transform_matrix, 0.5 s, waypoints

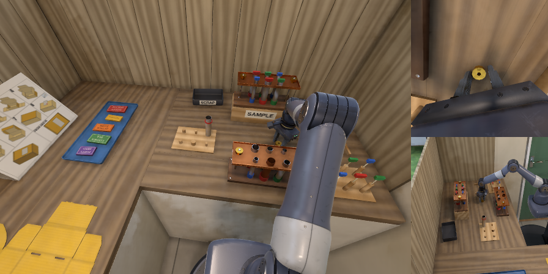R 641 -97 23, 0 0 -100, 80 60 0, 39. Base. Camera 20 166 702, 66 11 -75, 17 -99 0
matrix: -0.602 0.798 -0.002 0.641 0.798 0.602 0.001 -0.097 0.002 -0.001 -1.000 0.023; gripper: 0.039
base: 0.000 0.000 0.000

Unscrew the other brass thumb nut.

matrix: -0.354 0.935 0.002 0.627 0.935 0.354 -0.001 -0.081 -0.001 0.002 -1.000 0.187
